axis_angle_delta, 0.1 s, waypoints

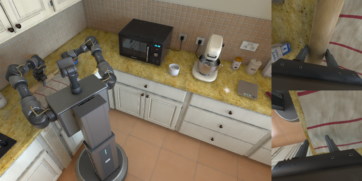R 490 -142 260, -1 0 -100, 91 41 -1, 56. L 653 94 284, 23 9 -97, -90 -36 -25, 55. Base. Camera -767 249 1398, 50 -48 -72, -67 -74 2

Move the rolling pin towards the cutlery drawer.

right position: -0.1 0.0 0.0; rotation: -0.01 -1.00 -0.02 0.1
left position: -2.6 -1.6 0.0; rotation: 0.40 -0.90 -0.19 1.1; gripper: 4.5
base: 0.0 0.0 0.0
